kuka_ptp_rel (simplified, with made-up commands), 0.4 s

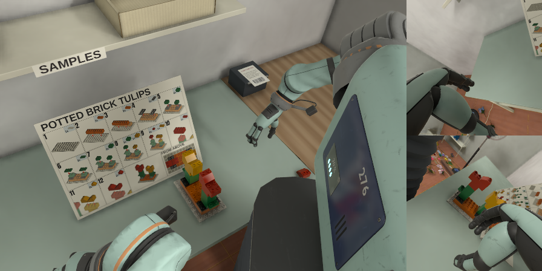R joints -55 53 10 119 98 -44 -48, 120 -398 910, -3 2 -100, 79 61 -1, 45, tips 12 10 104, 20 68 105, 5 68 105. L joints 71 57 -75 134 76 -105 128, 385 122 1112, 0 0 -100, -100 0 0, 81, tips 13 10 103, 18 -89 104, 3 -90 105. Torso joints 409. Base. Camera 226 253 1630, 7 -66 -75, -99 -16 4

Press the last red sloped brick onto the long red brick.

R: PTP_REL {A1 -2.58, A2 -4.87, A3 -0.22, A4 -14.38, A5 20.99, A6 -10.95, A7 -18.46}
R: GRIP(45.6)
L: PTP_REL {A1 -0.02, A2 -0.02, A3 0.00, A4 -0.05, A5 -0.02, A6 0.03, A7 -0.04}
